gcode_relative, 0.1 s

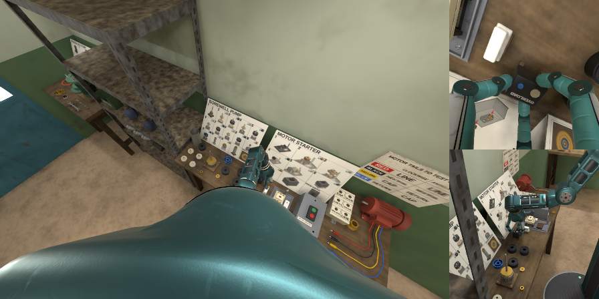R 447 -146 52, 0 0 -100, 40 91 0, 39, tips 0 -27 151, 25 14 152, -24 14 152. Base. Camera 98 11 912, 51 9 -86, 17 -99 0

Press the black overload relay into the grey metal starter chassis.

G91 G1 X-0.4 Y-0.1 Z7.5 A0.0 B0.0 C0.0 S23.9
